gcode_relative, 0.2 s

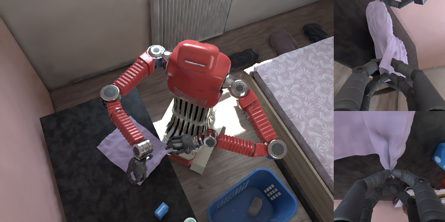R 691 -58 855, 41 -4 -91, 32 94 11, 0, tips 18 -3 146, 18 12 147, -18 5 148, -18 -5 148. L 451 22 841, 41 -79 -46, -31 -60 74, 0, tips 18 5 148, 18 -9 148, -18 -8 148, -18 7 149. Camera 992 244 2355, -43 -19 -88, -43 90 2

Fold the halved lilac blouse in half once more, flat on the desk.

T1 G91 G1 X-6.3 Y-17.8 Z14.9 A1.4 B-0.7 C0.0 S0.1
T2 G91 G1 X-5.0 Y-15.7 Z13.0 A4.9 B-5.7 C-4.6 S0.0
